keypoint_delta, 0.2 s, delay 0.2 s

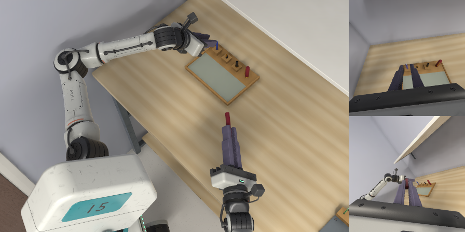R 61 1151 544, -4 0 100, 71 71 3, 12. L 20 1288 956, 52 72 47, 68 -2 -74, 23. Camera 1404, -7 89 46, 100 8 0

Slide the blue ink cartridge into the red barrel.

R500500500508508500492492500 L511517512501499503501498504
